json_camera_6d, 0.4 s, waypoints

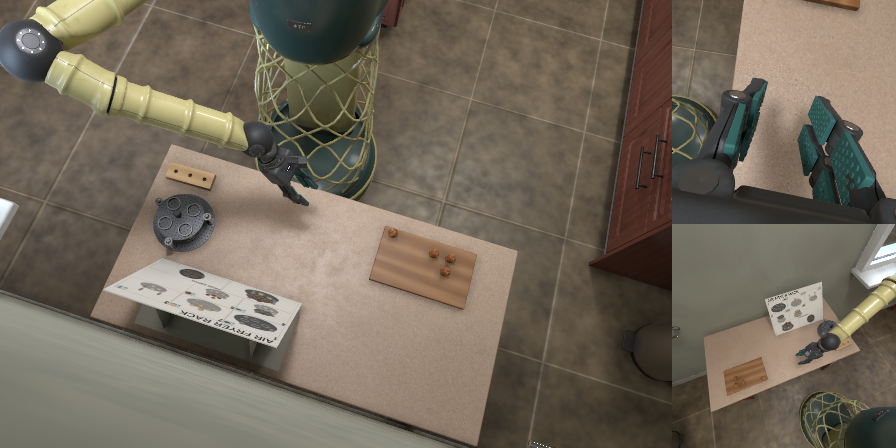R -89 -89 1402, 45 49 74, -45 85 -29, 42. Camera 1442, 3 -32 -95
{"arm": {"position": [-0.089, -0.089, 1.402], "rotation": [0.770, 0.204, -0.604, -0.450, 0.845, -0.288], "gripper": 0.042}}

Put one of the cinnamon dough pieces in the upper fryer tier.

{"arm": {"position": [0.055, -0.047, 1.412], "rotation": [0.660, 0.275, -0.699, -0.595, 0.759, -0.264], "gripper": 0.042}}
